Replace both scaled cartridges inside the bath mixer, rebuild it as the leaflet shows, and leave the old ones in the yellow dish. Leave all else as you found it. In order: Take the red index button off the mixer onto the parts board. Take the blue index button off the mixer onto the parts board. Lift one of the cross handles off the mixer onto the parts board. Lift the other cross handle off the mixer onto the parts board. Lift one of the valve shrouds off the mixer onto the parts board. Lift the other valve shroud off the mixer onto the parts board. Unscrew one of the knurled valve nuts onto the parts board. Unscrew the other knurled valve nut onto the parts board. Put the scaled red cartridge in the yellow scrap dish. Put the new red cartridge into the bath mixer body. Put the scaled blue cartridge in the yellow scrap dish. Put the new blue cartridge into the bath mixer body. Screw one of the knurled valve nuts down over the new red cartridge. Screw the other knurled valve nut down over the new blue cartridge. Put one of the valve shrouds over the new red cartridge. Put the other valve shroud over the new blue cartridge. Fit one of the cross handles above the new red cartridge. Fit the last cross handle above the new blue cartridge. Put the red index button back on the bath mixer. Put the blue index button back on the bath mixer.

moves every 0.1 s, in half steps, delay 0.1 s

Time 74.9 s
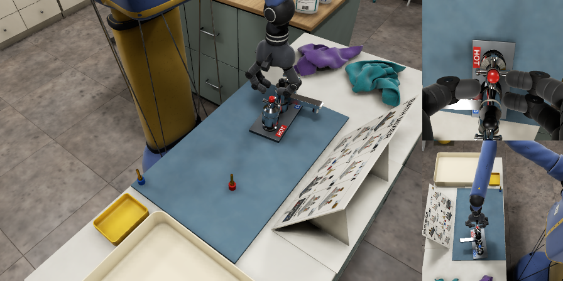C548 R533678457499600500414500552027t500474659i515524660m485524660e458528411

R500510504
R500508504
R500508502
R500508502
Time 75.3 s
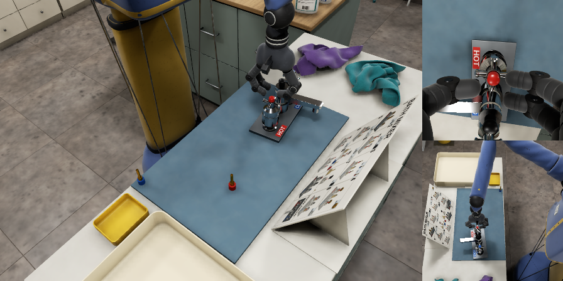C548 R533681457499600500414500552027t500474659i515524660m485524660e459530411

R498510504
R498510504
R500508504
R502508502
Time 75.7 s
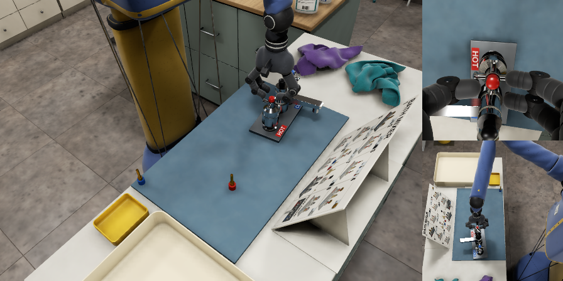C548 R533683458499600500414500552027t500474659i515524660m485524660e459533411

R500508502
R500508502
R500508502
R500510504
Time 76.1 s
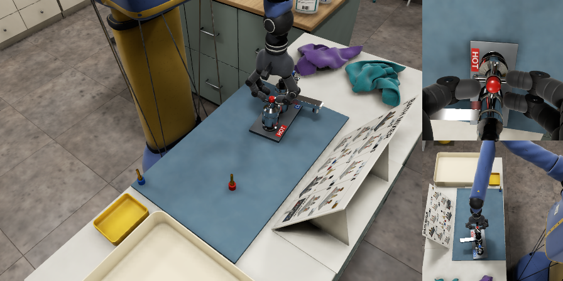C548 R533686457499600500414500552027t500474659i515524660m485524660e460534410

R500510504
R500508504
R500506502
R500504502
